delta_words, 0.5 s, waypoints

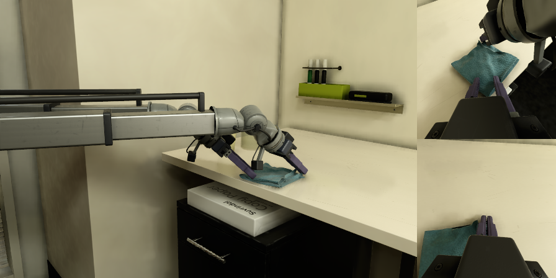R 263 304 966, 65 66 38, 51 0 -86, 2. L 117 310 962, 73 68 3, 5 0 -100, 32. Camera 1068, 0 22 98, 100 0 0

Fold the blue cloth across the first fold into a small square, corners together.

R right 1 up 7 near 2 tipaway 1 tipright 2 open 11 L down 1 tipaway 0 open 1
